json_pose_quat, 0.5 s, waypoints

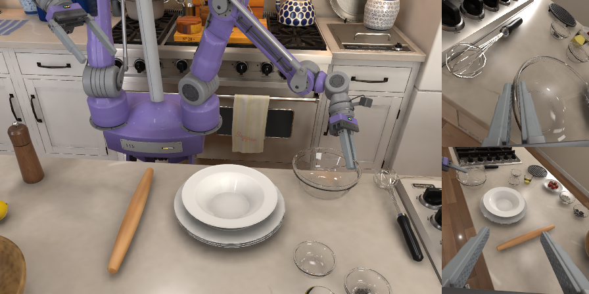R 354 -9 346, 44 67 -60, 87 -49 9, 80. L 356 639 60, 80 13 -58, 46 -75 47, 9. Camera 1188 346 661, -83 -6 -56, -8 100 1
{"right": {"position": [0.354, -0.009, 0.346], "rotation": [0.191, -0.761, -0.467, -0.407], "gripper": 0.080}, "left": {"position": [0.356, 0.639, 0.060], "rotation": [0.103, 0.823, 0.337, 0.445], "gripper": 0.009}}

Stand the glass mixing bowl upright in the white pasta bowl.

{"left": {"position": [0.356, 0.637, 0.090], "rotation": [0.103, 0.824, 0.337, 0.443], "gripper": 0.000}}
